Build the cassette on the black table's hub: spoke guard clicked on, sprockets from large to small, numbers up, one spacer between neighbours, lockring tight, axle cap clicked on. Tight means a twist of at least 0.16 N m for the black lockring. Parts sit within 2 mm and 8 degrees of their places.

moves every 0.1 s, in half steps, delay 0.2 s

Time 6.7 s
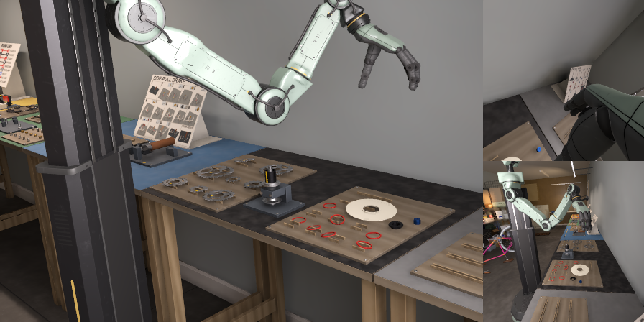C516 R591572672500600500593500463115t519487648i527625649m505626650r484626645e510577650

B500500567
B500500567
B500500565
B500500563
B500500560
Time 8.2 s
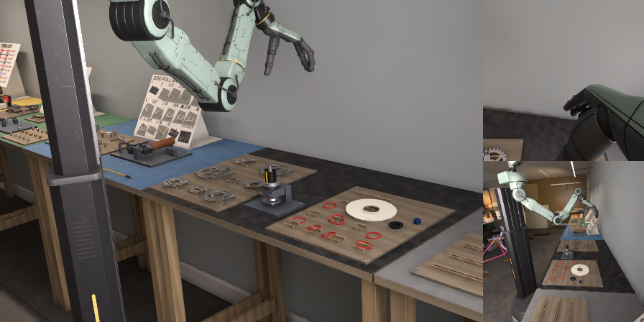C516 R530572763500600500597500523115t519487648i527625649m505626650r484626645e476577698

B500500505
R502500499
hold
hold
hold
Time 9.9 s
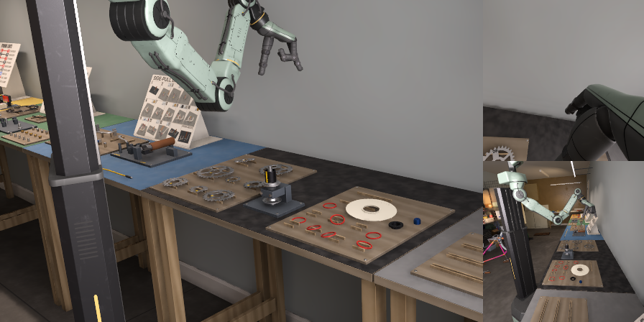C516 R527572766500600500597500526080t520487648i520620650m508553591r486549580e473577700

R517554411500488500500t500510500i500491499
R522562399500484500500t500510500i500490500
R523564396500482500500t500510500i500490497
R522564395498480501500t500510499i500490491
R520564395499480503500t500510494
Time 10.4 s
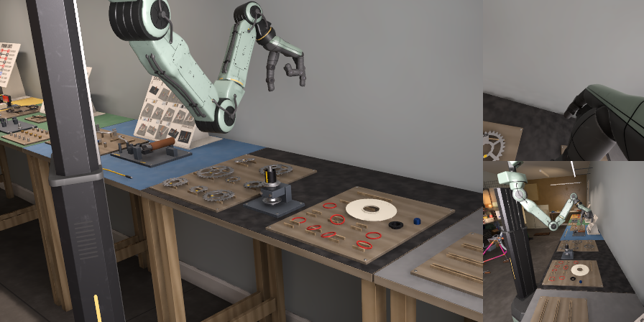C516 R531584747501600500594499535059t520501649i520606650m507552590r486548580e474591684

R521564397499480503500t501511487i501496492
R523564396500480500500t501509488i501497496
R523564396500480500500t501510500i502490495m500500498r500500498
R521564397498480501500t499498501i500499497m501500500r501500500
R519558409498482501500t499500497i499501501
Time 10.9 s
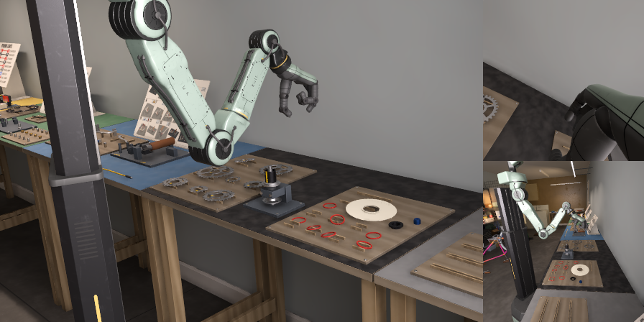C516 R537602718500600500585500553035t521519637i521594638m507552590r486548580e470606657

R517548422500484500500t500508493i500495501m500500498r500500498
R512536443500486500500t500499496i500501498m499500500r499500500
R508524463500488500500t500500501i500499498m499500500
R504510482500492500500t500494500i499506500m500500501
Rt501498498i500503499
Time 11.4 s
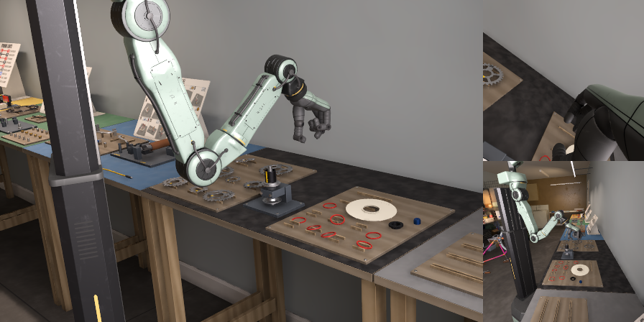C516 R542616695500600500574500567025t521525634i521587636m508552588r487548578e463612640

R500500500
Rt500499499
R502502499
R512510492
R524520485
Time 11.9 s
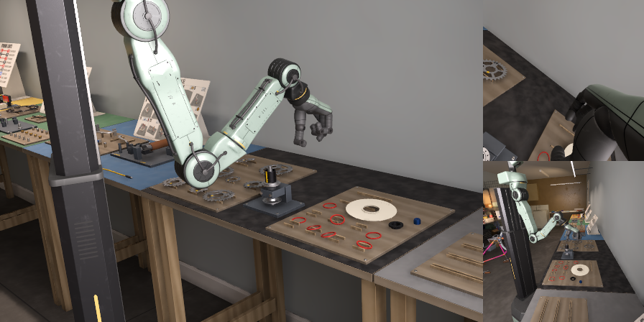C516 R542617692500600501572500569033t521521633i521592634m508552589r486548580e462612639

R544534474
R559548464
R569556456499500498500
R573560453
R573558453
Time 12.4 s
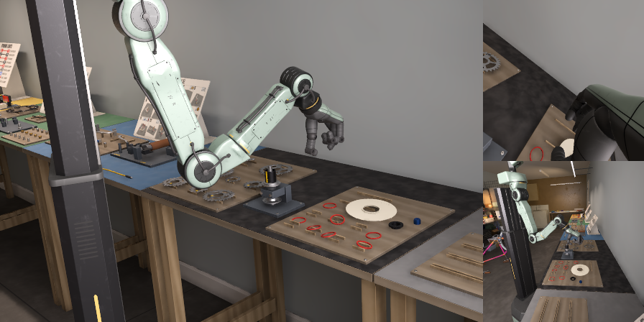C516 R551625687499600500572500569033t521520633i521592634m508552589r486548580e464612637

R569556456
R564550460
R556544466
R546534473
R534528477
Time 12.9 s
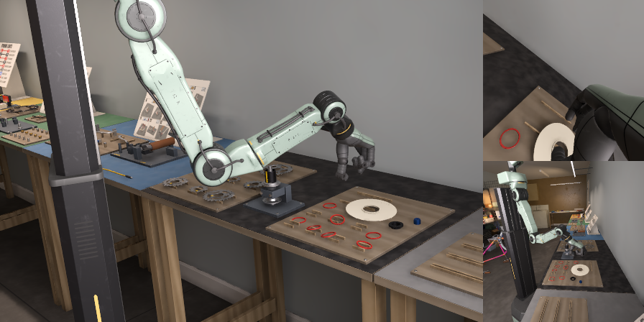C516 R571641675499600500572500570033t521520633i521592634m508552589r486548580e473609634

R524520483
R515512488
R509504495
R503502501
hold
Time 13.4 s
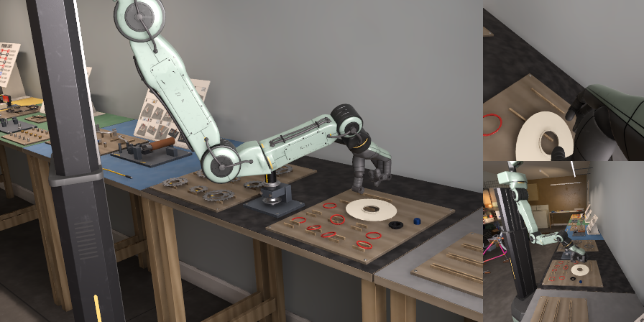C516 R580648669500600500572500569033t521520633i521592634m508552589r486548580e478607633

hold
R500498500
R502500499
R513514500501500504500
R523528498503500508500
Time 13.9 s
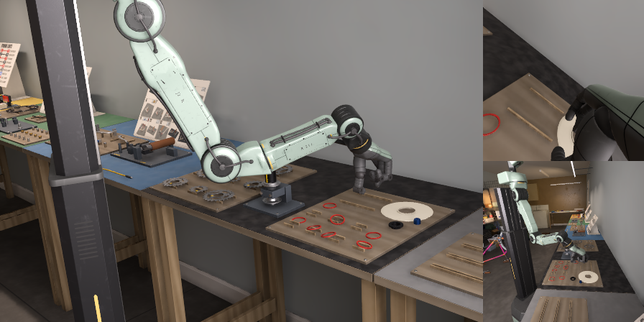C516 R580648669500600500572500569033t521520633i521592634m508552589r486548580e478607633

R527534499503500509500
R527536499503500509500
R521534499503500508500
R512530498502500506500
R506524500
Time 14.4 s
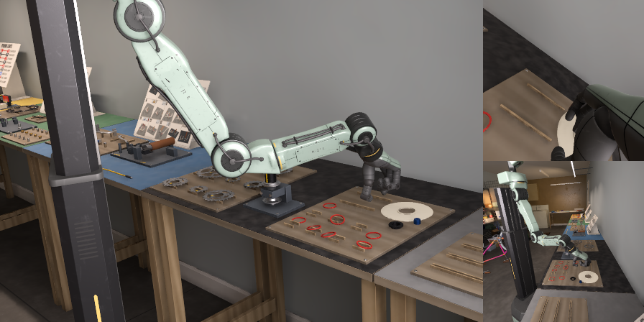C516 R585655669493600502572503570033t521520633i521592634m508552589r486548580e486604633

R503522501
R500516500
R498510501
hold
hold
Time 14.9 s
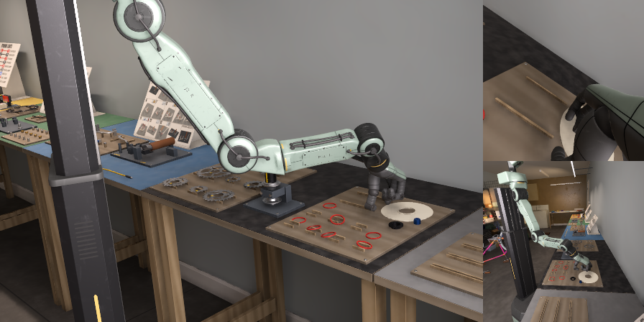C516 R587662669490599503572505570033t521520633i521592634m508552589r486548580e489602633

hold
hold
R500502500
R500504500
R500506500
R500504500
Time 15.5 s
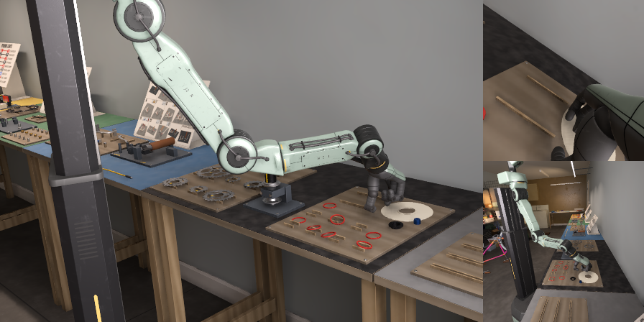C516 R587663669491600503572505570033t521520633i521592634m508552589r486548580e489602633

R500504500
R500504500
R500506500
hold
R500500500500500500500
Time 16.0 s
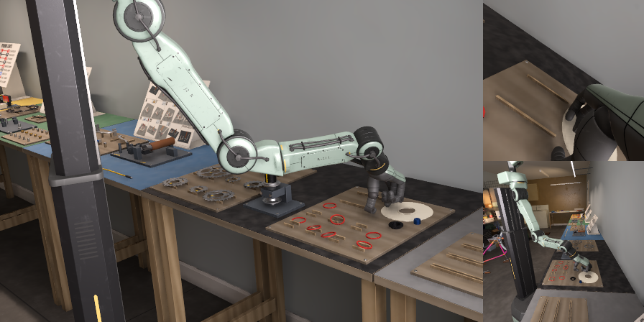C516 R587664669491600503572504570033t521520633i521592634m508552589r486548580e489602633

Ri499501501
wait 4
R500504500501502502500t500501498i500500499
R497508499t501505495i501496496
R497508499499500503500t501508496i501493496
R500508500t501510498i501491498
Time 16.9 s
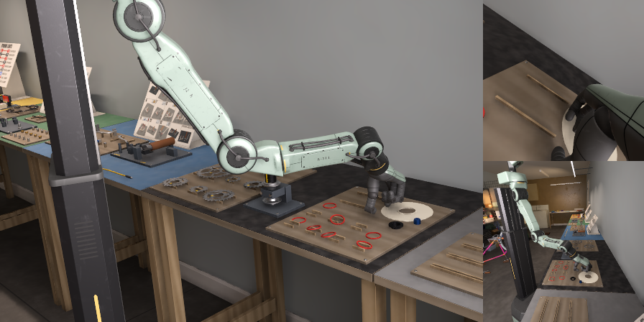C516 R587664669491600504572504569033t521520632i521592634m508552589r486548580e489602633

Rt500500499i500499499
Rt500500499i500499499m500500497r500500497
Rt501503499i501496499m500500496
Rm500500496r501500496
R500498500m500500496r501500497
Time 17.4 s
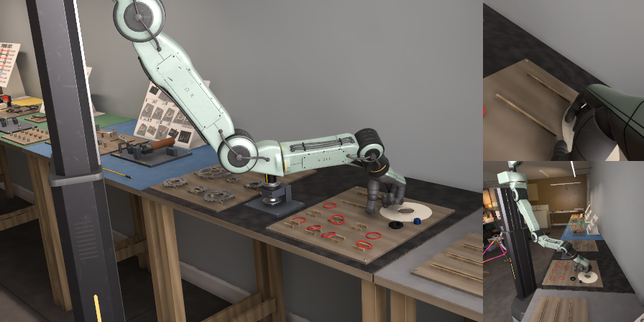C516 R587665669490599503572505569022t522527628i523585629m508552588r486548579e489602633

R500494500t500503500i500497500m500500496r500500497
R500490500t499498501i499501502m500500506r500500505
R500488500t499498501m500500507
R500486500t500499501
R500482500
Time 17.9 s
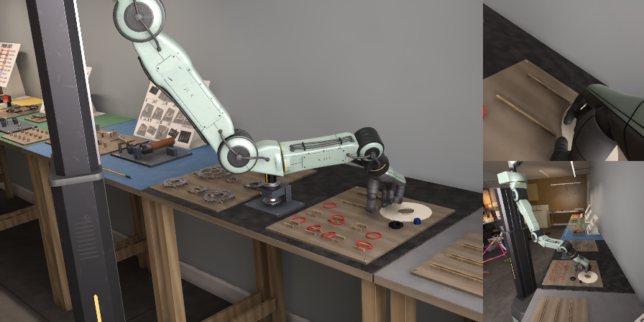C516 R587664669490599503572505569014t522532628i523579629m508552584r487548575e489602633

R500480500
R498482501
R500488500
hold
hold
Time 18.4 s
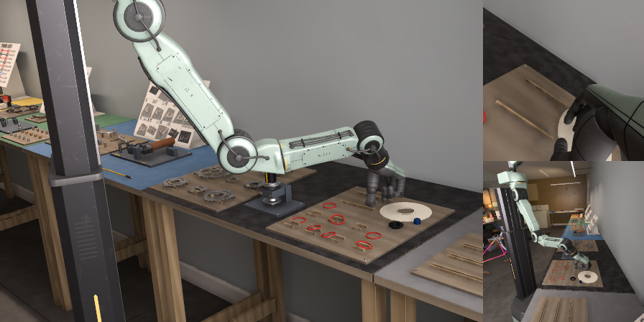C516 R587660669490599503572505569016t522531629i523581631m508552589r487549580e489602633

hold
R500488500500496500500t500497500i500503500
R500474500502490499500t499493500i499507500
R501470502504478499500t499490502i499509502
R500472500504464499500t499492504i499508503
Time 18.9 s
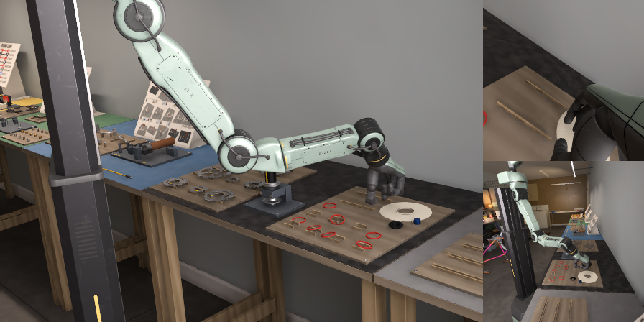C516 R587658669490599503571505570017t522531629i523582631m508553589r487549580e489602633

R502472499504458499500i499504503
R502474499504456499500
R502478499504458501500
R500482500504466501500
R500490500502480499500
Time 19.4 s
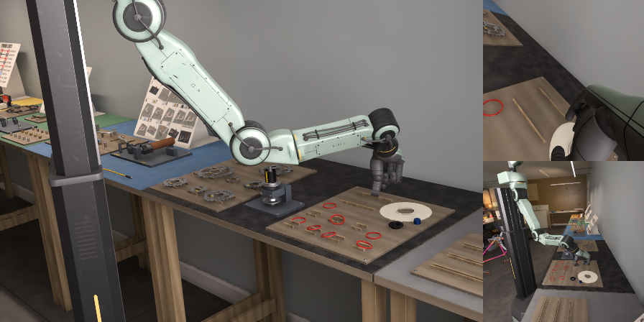C516 R587650669491600503541501591033t521520633i521592634m508553589r487549580e497597632

hold
hold
R513500495500508500500
R525502491498516501500
R526504491496528499500
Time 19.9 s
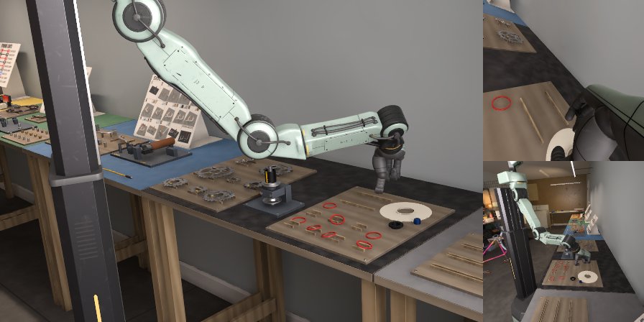C516 R587648669491599503530500595033t521520633i521592634m508553589r487549580e503593632

R527504493495540498500
R525502493494550496500
R523500494494556496500
R523504494494560496500
R525504493494562494500
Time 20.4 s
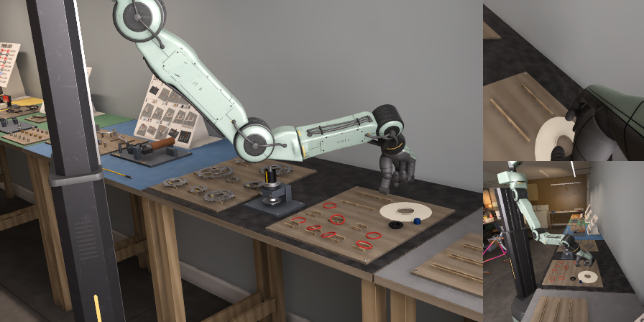C516 R595649667492600502561503579033t521520633i521592634m508553589r487549580e500595632

R525504493495560493500
R523502494495554493500
R521502495496546495500
R518502496498538494500
R509502497499522496500
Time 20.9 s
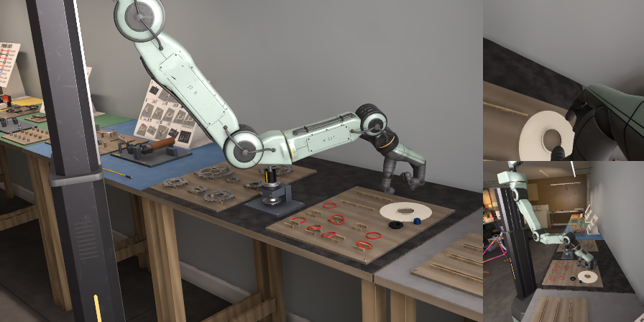C516 R602650665497600501594502535033t521520633i521592634m508553589r487549580e493600635

R502500499497508499500
hold
hold
R500522500
R500542500
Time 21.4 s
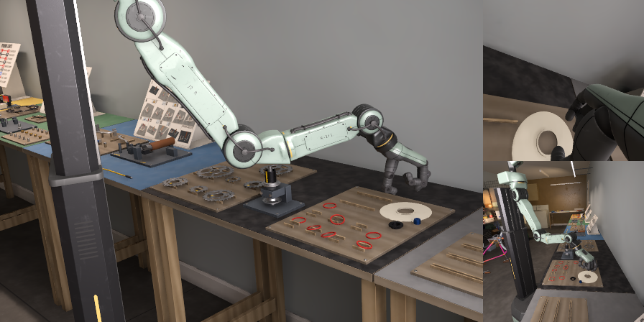C516 R604650664499600500598501522033t521520633i521592634m508553589r487549580e492600637

R498548501
R498544501499498498500
R498538501
R500530500
R500520500
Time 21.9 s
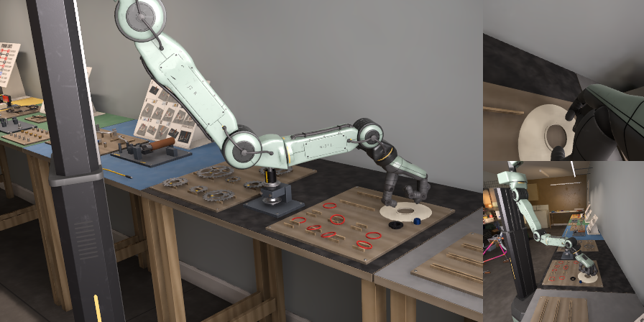C516 R604659664499600500597501522033t521520633i521592634m508553589r487549580e491600637

R500514500
hold
hold
R498508501t500502496i500499497
R500510500t501506496i501496497
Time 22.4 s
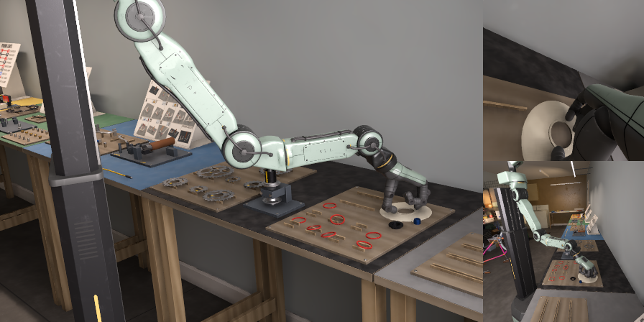C516 R604664664500600500597500523033t521520633i521591634m508553589r487549580e491600637

R498510501t501508497i501492497
R497508499t500502500i501496499
Rt499499501i500499499
Rt500501501i501496499m500500499r500500498
Rt500504500i501494498m500500496r500500496
Ri501494499
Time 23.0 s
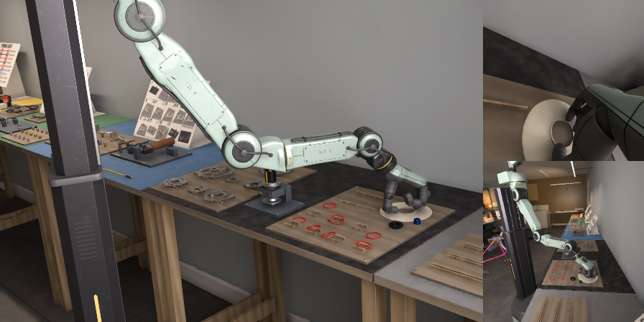C516 R604665664500600500597500522028t522523630i522589630m508553589r487549580e491600637

R498504501500500500500m500500496r500500496
R498502501m500500496r500500497
R497498499m500500496r500500497
R499494498m500500496r500500497
R500486500
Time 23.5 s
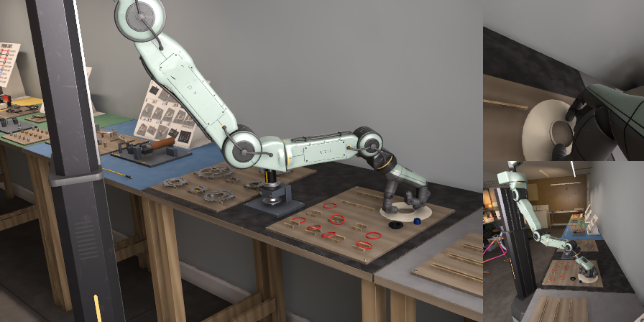C516 R604665664500600500597500522028t521523630i522588631m508553584r487549574e491600637

R500480500m500500496r500501497
R500478500
R500480500
R500488500m500501498r500501498
hold
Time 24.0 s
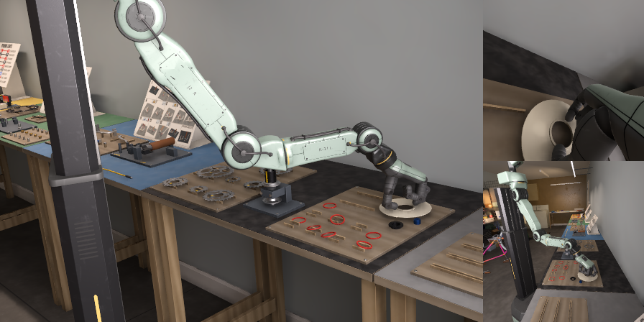C516 R604661664500600500597500522028t521523631i522587631m508553578r487550570e491601637

hold
R485490505t501505499r499501499
R464478513
R436470523
R413466531
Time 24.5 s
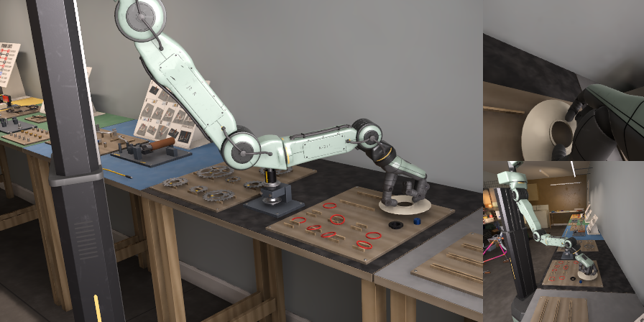C516 R603659665500600500597500522029t521523631i522587631m508554576r487551568e490601637

R402464535501500502500
R399462538
R398462536
R398462536
R398462536
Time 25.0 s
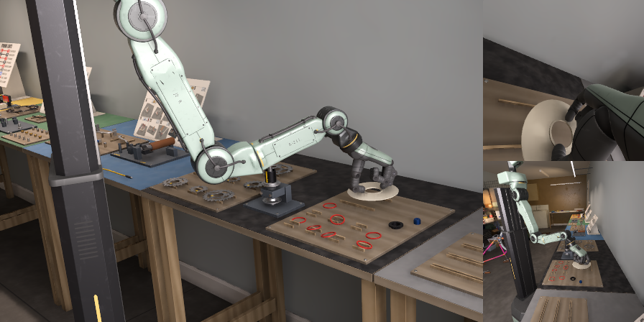C516 R580649673501600501598499522029t522523631i522587631m508554576r486551567e470610637

R398462536
R399462538
R399462538499500504500
R400466535
R402470535
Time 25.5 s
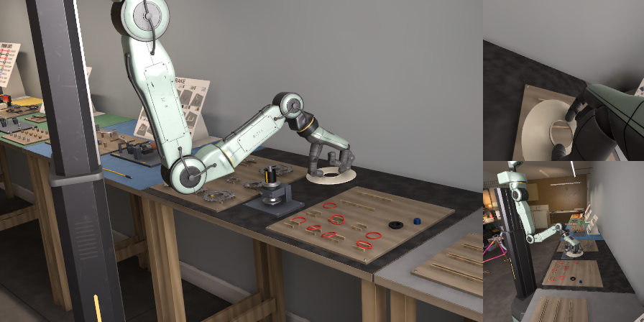C516 R552638682501600501598499522029t522523631i522587631m508554576r486551567e452614635

R408476533
R413482531
R423490527
R433496526
R442500523
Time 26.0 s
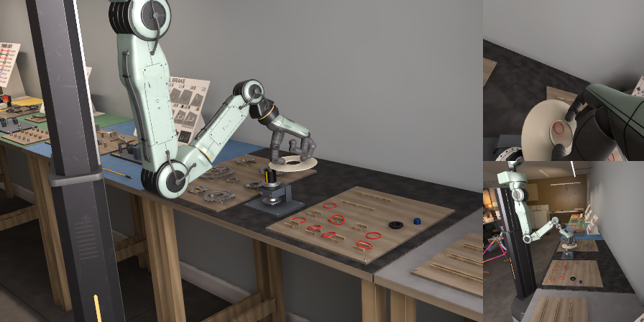C516 R525631691500600500598500522029t522523631i522587631m508554576r486551567e441615630

R453504517501498504500
R472514510
R487522505
R496522501
R501516502
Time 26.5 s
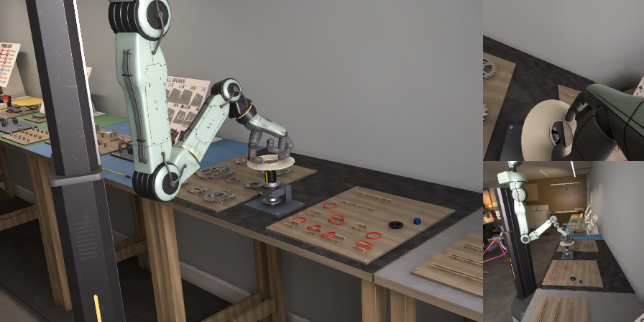C516 R511631696499600501597501522029t522523631i522587631m508554576r486551567e437615625

hold
hold
hold
R499514498
R499530498497500499500
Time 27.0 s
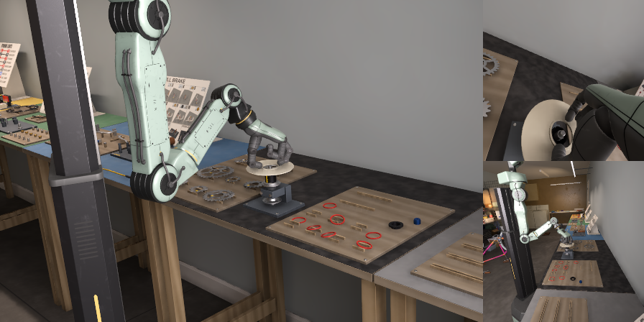C516 R511635697498600501597501523029t522523631i522587631m508554576r486551567e436615624

R500532500
R500526500
R500518500
R500512500
Rt500506498i500496499
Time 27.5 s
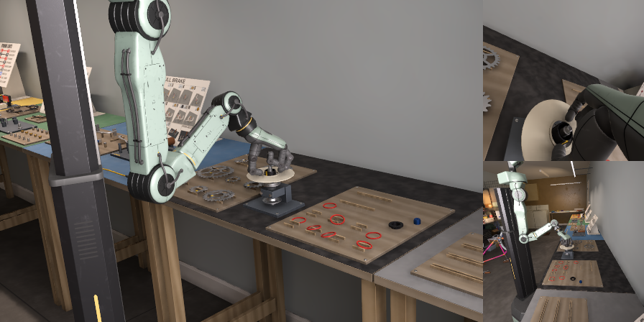C516 R511641696499600499597501523029t522523631i522587631m508554576r486551567e434615622

hold
hold
Rt500502499i500498499
Rt500500501i500499500
Rt500499502i500500499
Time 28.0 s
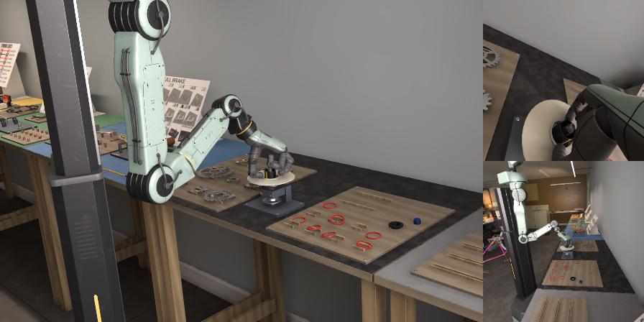C516 R511643696499600500597501523029t522523630i522588631m508554576r486551567e434615621

Rt499498503i500501500
Rt499498503i499503500m500500501r500499501
Rt499498502i499504503m500499507r500498506
Rt500499499
Rt501500498m500500507r501499507
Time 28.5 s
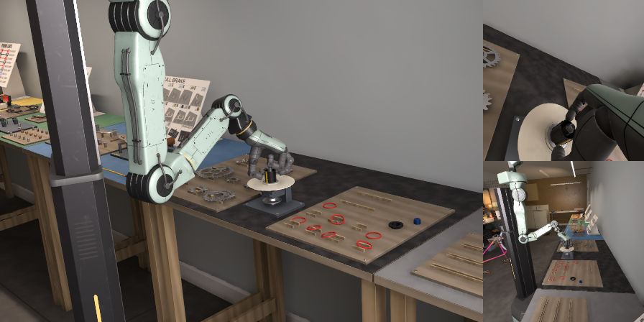C516 R511643696499600500597501523032t521521634i522590631m508554577r486551568e434615621

Rm500500507r501499506
R500498500m500500506r500499505
R500496500r500500503
R500494500r500500502
R500492500m500500501
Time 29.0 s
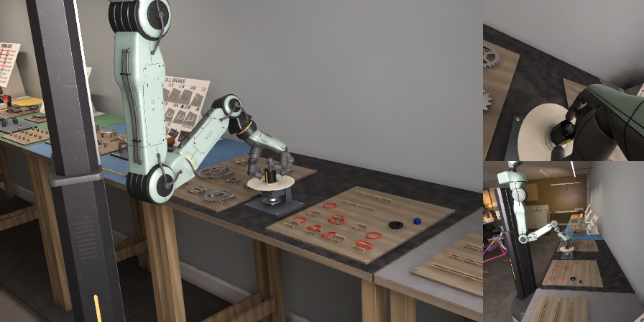C516 R511643696499600500597501523033t522521632i521592633m508553588r487548578e434615621

R500486500
R500480500
R500472500
R500466500
R500462500
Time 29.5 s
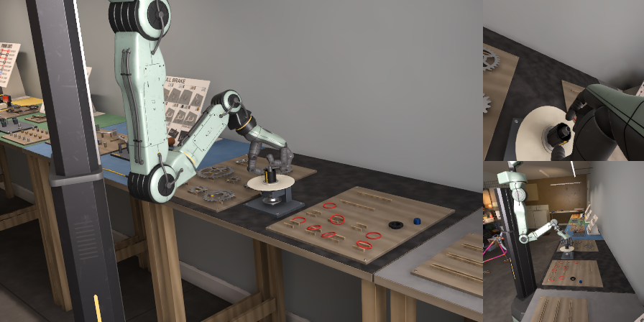C516 R511639696499600500597501523033t521521632i521592633m508553590r487548580e435615622

R500464500
R500472500
R500484500
hold
R500498500
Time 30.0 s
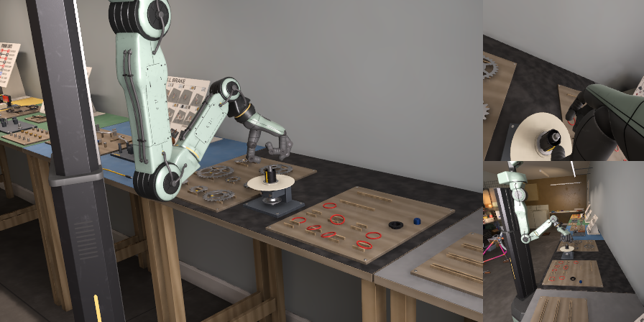C516 R511630696499600500597501522033t521521632i521592633m508553590r487548580e437615626

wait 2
Rt500499502i500503501m500500501
Rt500487509i500518504m499505514r500500507
Rt500466512i502536502m498532539r498511531
Rt499450500i505545495m497570540r496554553
Rt496453486i506537491m499589519r495598535
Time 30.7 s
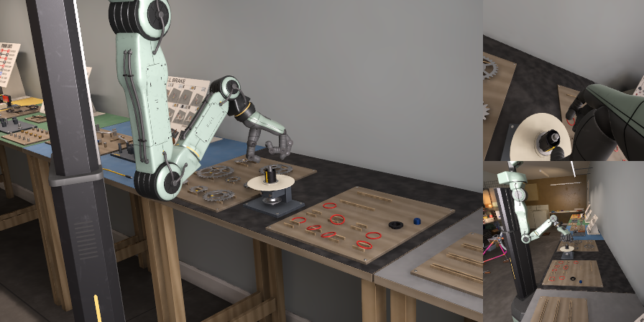C516 R511629696499600500597501523040t522517636i521599636m507553594r487548582e438615626

Rt495471484i504524491r500584510
Rt500489489i502513494r501550487
Rt502497495m500512495r502519490
hold
R500502500t500501500i500499501m500502500r500501500
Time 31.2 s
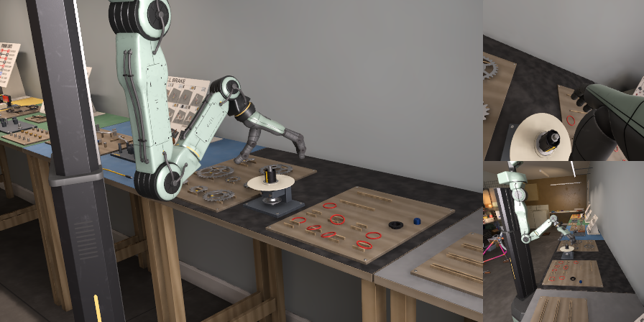C516 R511629696499600500597501523115t518457628i527653627m505649630r484648628e438615626

R499514503t500505504i500496505m500496505r500495505
R499530503501500497500t500506504i500492508m500495505
R497544503t500505504i500494505m500495505r500495505
R497550503501500497500t500504505i500494505m500494505r500495505
R498548505501500496500t499503505r500495504
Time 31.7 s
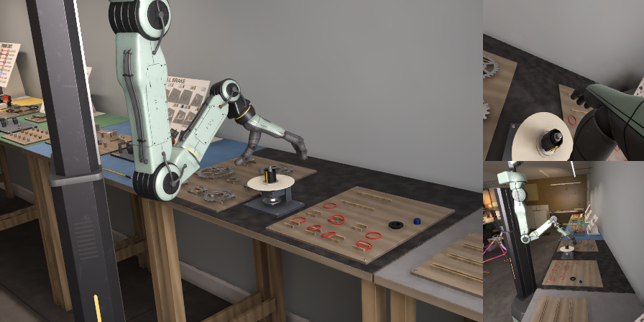C516 R511633697500600500597500523115t520461629i527651631m505651632r484652627e437615625

R499542503t500503504i500499500m500499500
R499534503501500497500t500503502i500497501m500498500
R500526500t500498498i500499500m500500501
R499518498t500501500i500502499m500501500
R499512498t500505503i500498501m500499500
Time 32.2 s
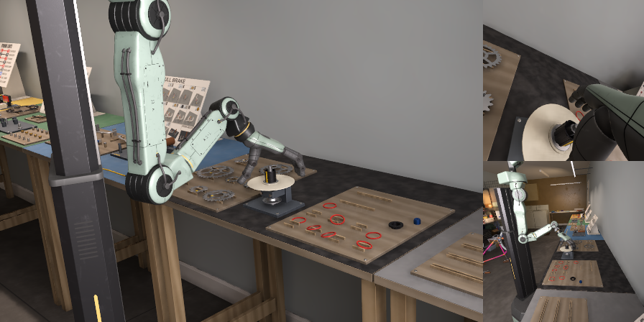C516 R510645698502600500597498523115t520467636i527645635m505646636r484646632e433615620

R500506500t500513507i500493503m500496501
R501502502t500516508i500490505m500494502
hold
Rt500491495i500507498m500504499
Rt500489494i500509496m500504500
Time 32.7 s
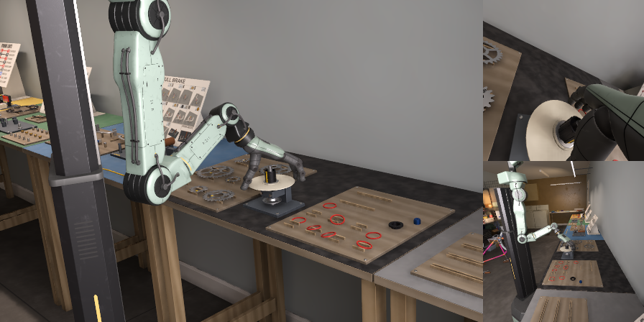C516 R510648698502600500597498523115t520476640i527638638m505642637r484646632e433615619

Rm500499503r500496504
Ri500502499m500493506r500493506
Rt500499500m500490507r500490507
Rm500489507r500489507
Rt500502501i500498501m500500499r500497502
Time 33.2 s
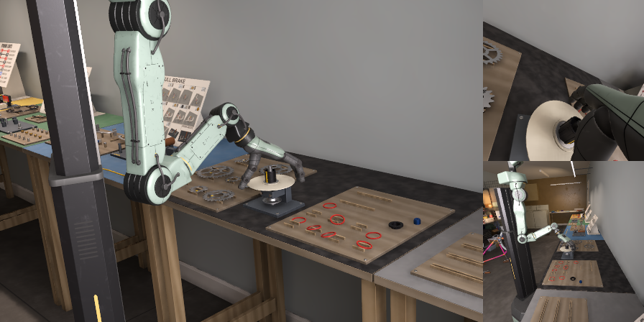C516 R510648698502600500597498523115t519467636i527646635m505641641r484642636e433615619

Rt500507503i500495503m500501498
Rt500511505i500493504m500500499r500501499
Rt500511505i500493504m500497501
Rt500498499i500501499m500501500
Rt500497499i500500501r500496503
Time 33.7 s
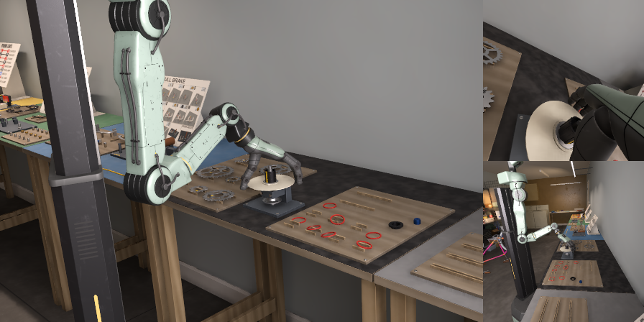C516 R510648698502600500597498523115t519474639i527641638m506635644r484635640e433615619

Ri500497504
Ri500492507r500495503
Ri500489507
Ri500495502
Rt500504501i500495501m500499500
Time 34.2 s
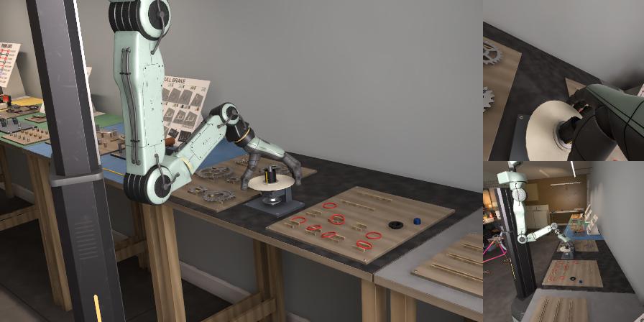C516 R510648698502600500597498523115t519474640i527636643m505635644r484630644e433615619

Rt500509504i500493502m500498501
Rt501512504i500491503m500497501
Rt500509503
Rt500509502i499487504m500496501r500499501
Rt499507502r500497501
